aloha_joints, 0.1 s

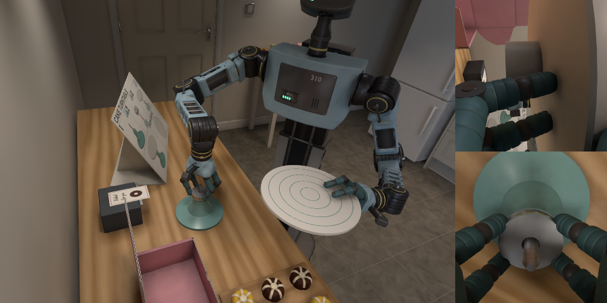R joints 67 30 -67 85 -111 98 -46, 524 -134 92, 0 0 -100, 10 -99 0, 35, tips 19 -26 130, 19 26 131, -19 24 130, -19 -25 131. L joints -21 20 17 122 -66 45 -79, 465 214 208, 71 -68 16, -12 11 99, 6, tips 19 33 131, 19 11 113, -19 11 113, -19 32 131. Torso joints 741. Base. Camera 1065 241 696, -73 -39 -56, -52 85 8
[-0.366, 0.356, 0.288, 2.129, -1.154, 0.792, -1.377, 0.05, 0.019, 0.033, 0.131, 0.019, 0.011, 0.113, -0.019, 0.011, 0.113, -0.019, 0.032, 0.131, 1.162, 0.516, -1.169, 1.482, -1.943, 1.712, -0.809, 0.32, 0.019, -0.026, 0.130, 0.019, 0.026, 0.131, -0.019, 0.024, 0.130, -0.019, -0.025, 0.131, 0.741, 0.000, 0.000, 0.000]

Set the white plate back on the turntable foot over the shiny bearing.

[-0.365, 0.349, 0.289, 2.128, -1.147, 0.796, -1.387, 0.00, 0.019, 0.032, 0.131, 0.019, 0.019, 0.106, -0.019, 0.019, 0.106, -0.019, 0.028, 0.131, 1.150, 0.521, -1.175, 1.483, -1.950, 1.696, -0.811, 0.18, 0.018, -0.012, 0.126, 0.020, 0.000, 0.122, -0.018, 0.000, 0.120, -0.018, 0.001, 0.121, 0.742, 0.000, 0.000, 0.000]
